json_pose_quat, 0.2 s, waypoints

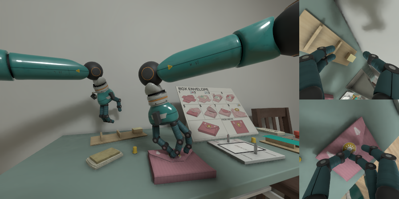R 509 -4 37, 11 -26 -96, -34 -92 21, 9, tips 0 -6 142, 12 37 146, -12 4 145. L 695 273 110, 55 -12 -83, 80 -19 56, 67, tips 0 43 142, 12 -41 143, -12 -41 143. Base. Head 9 0. Camera 185 14 190, 99 15 0, 15 -99 0
{"right": {"position": [0.509, -0.004, 0.037], "rotation": [0.120, 0.976, -0.166, 0.074], "gripper": 0.009, "thumb": [0.000, -0.006, 0.142], "index": [0.012, 0.037, 0.146], "middle": [-0.012, 0.004, 0.145]}, "left": {"position": [0.695, 0.273, 0.110], "rotation": [0.227, 0.750, 0.593, 0.185], "gripper": 0.067, "thumb": [0.000, 0.043, 0.142], "index": [0.012, -0.041, 0.143], "middle": [-0.012, -0.041, 0.143]}, "base": [0.000, 0.000, 0.000], "head": [0.155, 0.001]}

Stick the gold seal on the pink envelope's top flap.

{"right": {"position": [0.510, -0.004, 0.033], "rotation": [0.136, 0.976, -0.163, 0.047], "gripper": 0.000, "thumb": [0.000, -0.005, 0.142], "middle": [-0.012, -0.003, 0.140]}, "left": {"position": [0.696, 0.273, 0.110], "thumb": [0.000, 0.042, 0.141], "middle": [-0.012, -0.042, 0.143]}, "head": [0.153, 0.002]}
